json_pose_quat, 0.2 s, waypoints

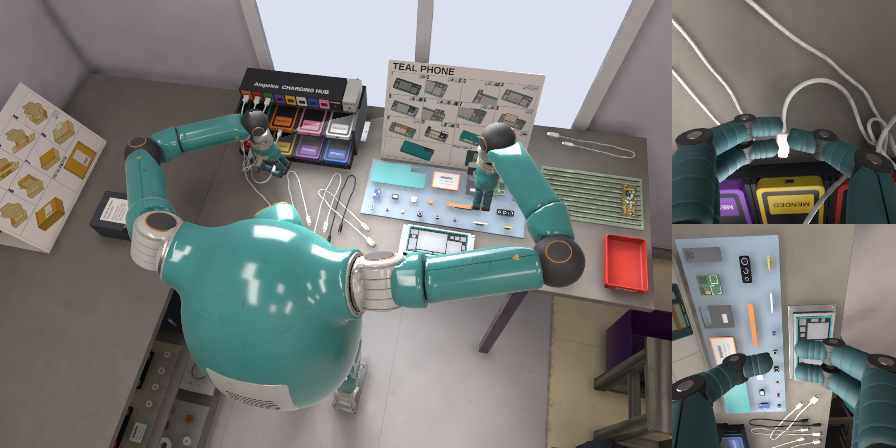R 360 -428 194, -1 0 -100, -100 -1 1, 18, tips 0 -18 129, 12 17 130, -12 17 131. L 450 177 31, 0 -1 -100, 14 99 -1, 5, tips 0 11 129, 12 -9 129, -12 -12 131. Base. Camera -354 -322 1348, 44 18 -88, 21 -97 -9
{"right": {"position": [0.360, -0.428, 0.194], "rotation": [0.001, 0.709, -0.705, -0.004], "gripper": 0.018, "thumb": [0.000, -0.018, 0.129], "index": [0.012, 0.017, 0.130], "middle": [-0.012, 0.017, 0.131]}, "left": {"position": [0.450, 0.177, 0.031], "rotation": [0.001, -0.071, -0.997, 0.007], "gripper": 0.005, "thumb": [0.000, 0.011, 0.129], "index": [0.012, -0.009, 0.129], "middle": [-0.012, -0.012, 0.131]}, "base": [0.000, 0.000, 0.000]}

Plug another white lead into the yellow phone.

{"right": {"position": [0.360, -0.428, 0.193], "thumb": [0.000, -0.019, 0.129]}, "left": {"position": [0.470, 0.177, 0.027], "rotation": [-0.002, -0.023, -1.000, 0.004], "gripper": 0.000, "thumb": [0.000, 0.000, 0.122], "index": [0.012, -0.001, 0.125], "middle": [-0.012, -0.002, 0.125]}}
